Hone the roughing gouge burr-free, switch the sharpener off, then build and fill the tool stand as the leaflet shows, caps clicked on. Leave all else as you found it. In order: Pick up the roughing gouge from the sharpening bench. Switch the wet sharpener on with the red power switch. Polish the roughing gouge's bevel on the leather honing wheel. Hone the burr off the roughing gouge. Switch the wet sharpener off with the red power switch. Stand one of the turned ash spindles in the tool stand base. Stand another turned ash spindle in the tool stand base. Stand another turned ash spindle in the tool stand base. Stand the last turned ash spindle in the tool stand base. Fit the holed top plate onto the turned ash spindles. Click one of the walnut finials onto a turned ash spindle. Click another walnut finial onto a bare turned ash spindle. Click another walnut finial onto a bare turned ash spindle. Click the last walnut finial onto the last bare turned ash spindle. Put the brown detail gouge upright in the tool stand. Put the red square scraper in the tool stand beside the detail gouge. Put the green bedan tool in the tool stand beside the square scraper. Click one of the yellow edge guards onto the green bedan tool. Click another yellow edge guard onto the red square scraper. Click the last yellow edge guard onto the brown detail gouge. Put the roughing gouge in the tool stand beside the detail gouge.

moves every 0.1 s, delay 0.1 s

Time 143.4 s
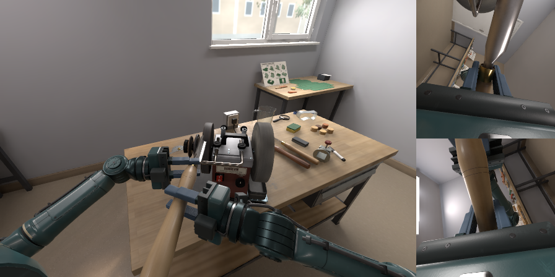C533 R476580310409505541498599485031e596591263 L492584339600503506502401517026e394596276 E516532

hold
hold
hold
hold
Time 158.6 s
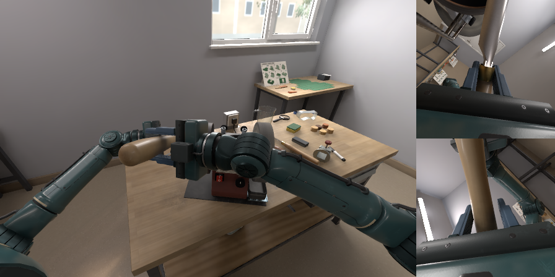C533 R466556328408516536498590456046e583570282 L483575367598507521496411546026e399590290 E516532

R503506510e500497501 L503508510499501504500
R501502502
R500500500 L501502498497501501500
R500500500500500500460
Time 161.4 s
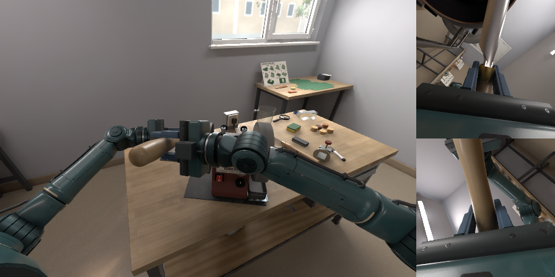C533 R467561329409516537497589455034e584573281 L483580368597511520500411546026e399590290 E516532

R498508493 L502510492
R499506496 L502511493
R499504497 L503511494
L503510495
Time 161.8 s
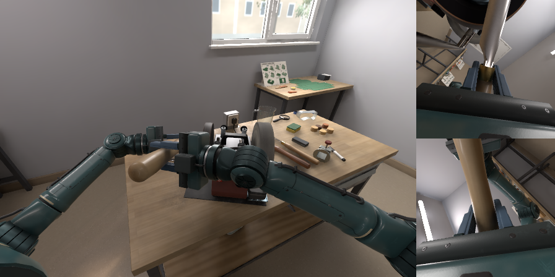C533 R467564327409516537498590456034e584576280 L482582367597509521499410544026e399592289 E516532

hold
hold
hold
hold
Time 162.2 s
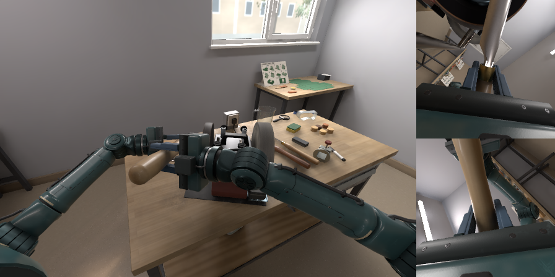C533 R467565327409516537498590456034e584577280 L482582367597509521499410544027e399592288 E516532

hold
hold
hold
hold
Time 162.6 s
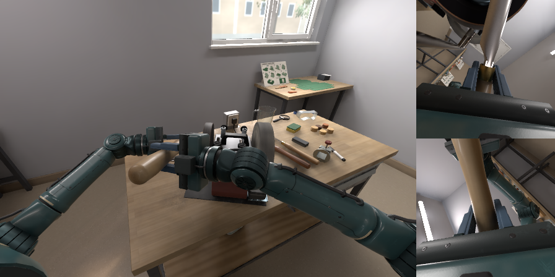C533 R467564327409516537497590456034e584577279 L482582367597509521499410544027e399592288 E516532

hold
hold
hold
hold
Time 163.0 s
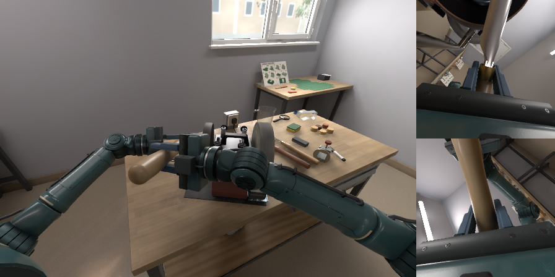C533 R467564327409516537497590456034e584577280 L482582367597509521499410544027e399592288 E516532

hold
hold
hold
hold
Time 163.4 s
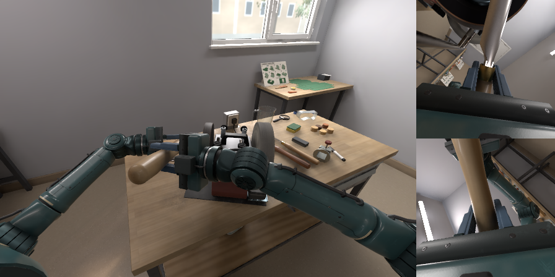C533 R467564327409516537497590456034e584577280 L482582367597509521499410544027e399592288 E516532

hold
hold
R500499500499500500500
L503509495
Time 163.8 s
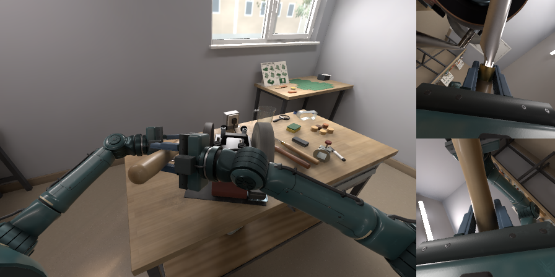C533 R467564327408516537497590456034e584577280 L482582367597509521499410544027e399592288 E516532

R497499500 L501509495
R495499500 L499509496
hold
L501509496
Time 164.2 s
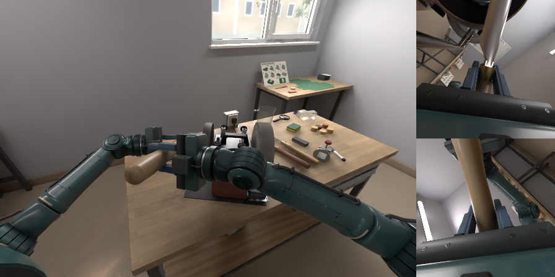C533 R465565326409516537498590456034e582577280 L481582367597509520499410544027e399592288 E516532

hold
hold
hold
hold
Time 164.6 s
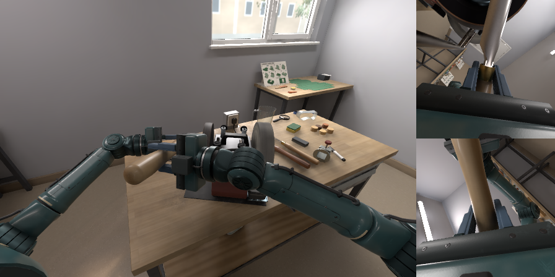C533 R465565326409516537498590456034e582577280 L481582367597509521499410544027e399592288 E516532

hold
hold
hold
hold
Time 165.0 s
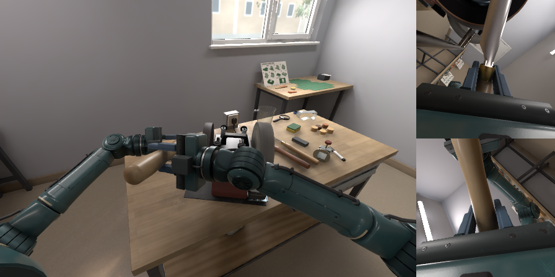C533 R465565326409516537498590456034e582577280 L481582367597509521499410544027e399592288 E516532

hold
hold
hold
hold
